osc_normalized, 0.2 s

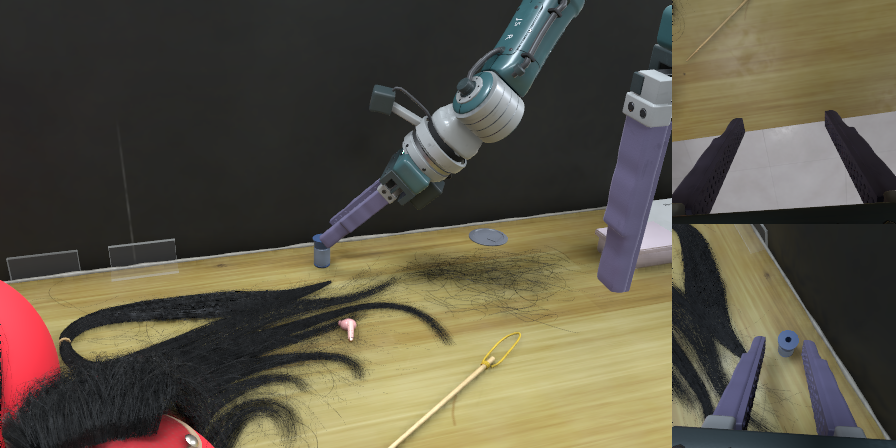R 320 -433 55, 60 -37 -71, -52 -86 0, 36. L 244 2 231, -2 -6 -100, -100 5 2, 80. Camera 536 273 414, -26 -86 -43, -96 29 1

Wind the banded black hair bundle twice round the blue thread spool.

[-0.009, 0.049, 0.028, 0.012, 0.010, 0.182, 0.42, 0.000, 0.000, 0.000, 0.000, 0.000, 0.000, -1.00]
